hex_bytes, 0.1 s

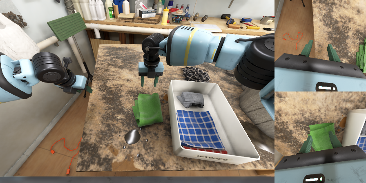R 61 376 404, 0 100 1, 100 0 1, 56. L -263 373 355, 4 91 41, 100 0 -8, 50. Base. Head 0 47. Camera 484, 0 73 68, 100 0 0

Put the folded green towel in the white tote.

7E58088507FE87D80E7DC8008008008008008008C1800800800800800
